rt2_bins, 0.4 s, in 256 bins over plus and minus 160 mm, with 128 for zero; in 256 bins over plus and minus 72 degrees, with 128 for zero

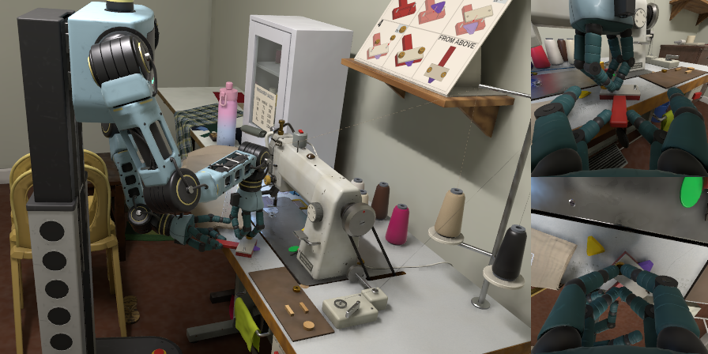R 369 -41 35, -3 -1 -100, 41 -91 0, 1, tips 17 -8 129, 19 9 129, -19 4 130, -19 -6 130. L 302 -43 25, 95 -30 -8, -30 -96 0, 112, tips 19 70 129, 19 -59 132, -19 -18 131, -19 17 131. Base. Camera 178 -1288 738, 17 90 -39, 99 -15 8

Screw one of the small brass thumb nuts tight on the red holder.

0 127 130 128 128 128 110 254 128 130 126 128 124 126 128 125 126 128 131 125 128 128 128 128 128 128 0 128 128 128 128 128 128 128 128 128 128 128 128 128 128 128
